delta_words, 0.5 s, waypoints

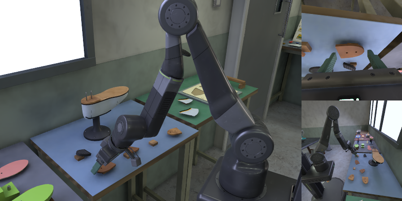R -160 617 785, -46 84 28, -53 0 -85, 82. Base. Camera 647, 1 42 91, 100 -2 0

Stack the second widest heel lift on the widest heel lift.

R down 1 away 1 close 18 B500500500
